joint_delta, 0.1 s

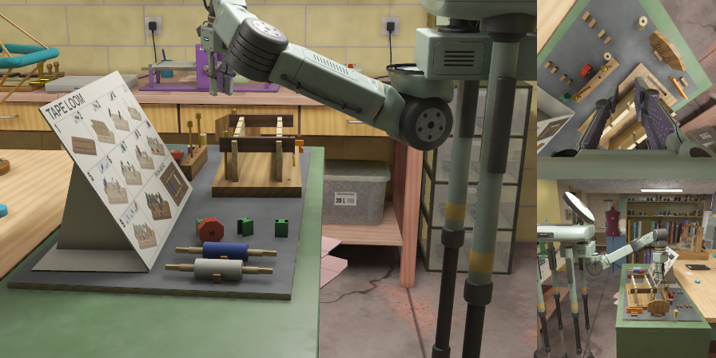R joints -24 112 71 92 69 101 -32, 673 -242 1060, 7 -9 -99, -68 -73 2, 25. Torso joints 618. Base. Camera 400 1306 1306, 9 -95 -29, -100 -10 0

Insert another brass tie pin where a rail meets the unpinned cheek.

R513491522438526506574500 B500500500
